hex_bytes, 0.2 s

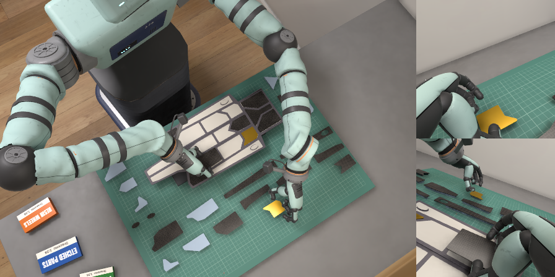R -7 961 204, 43 87 26, 52 0 -85, 23, tips 13 14 91, 14 63 92, 5 37 54. L 187 976 78, -42 87 -26, -52 0 86, 28, tips 13 -11 90, 13 -68 92, 5 -37 62. Base. Camera 1016, 0 96 27, 100 0 0

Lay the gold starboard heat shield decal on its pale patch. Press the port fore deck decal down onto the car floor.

7E67FC8237E7819812E658008008008008008008008008007C8805861800800800A62800800800800800800800800800800800800
